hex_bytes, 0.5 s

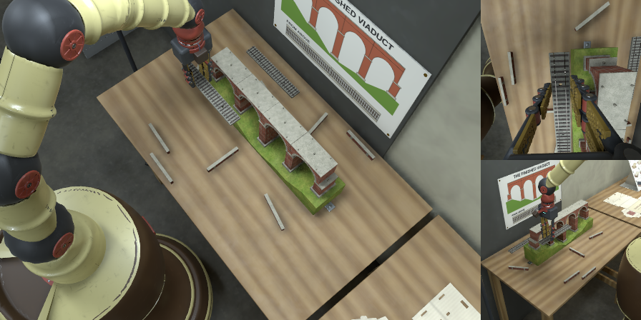R -144 1099 699, 0 100 1, 79 0 61, 33. Base. Camera 1298, -2 93 38, 100 3 0

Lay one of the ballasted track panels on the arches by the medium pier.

6C2B6D5D67FD7EB7E5D1E800800800
